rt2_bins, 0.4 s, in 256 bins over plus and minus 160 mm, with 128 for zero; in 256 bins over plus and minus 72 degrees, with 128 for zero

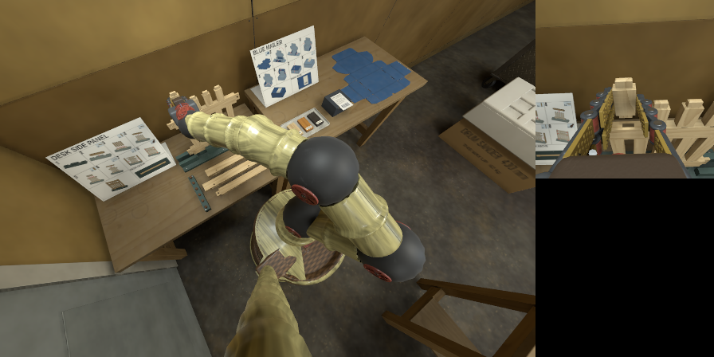R 681 76 416, 91 -9 -41, -10 -99 0, 33. Base. Camera 19 155 955, 30 -25 -92, -63 -77 0

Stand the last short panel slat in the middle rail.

0 128 126 122 127 128 128 208 128 128 128
